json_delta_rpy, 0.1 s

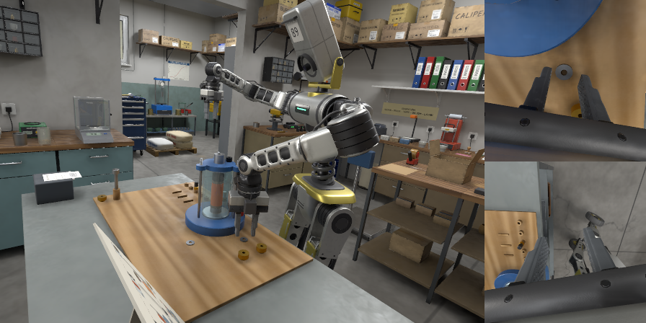R 400 -349 1151, 0 0 -100, -76 -65 0, 47. L 359 252 888, 0 0 -100, -100 9 0, 36. Base. Camera 573 960 1301, -25 -93 -26, -97 23 9

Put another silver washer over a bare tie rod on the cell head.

{"left": {"position": {"x": 0.5, "y": 0.0, "z": -4.5}, "rotation": {"roll": 0.2, "pitch": -0.2, "yaw": 0.0}}}
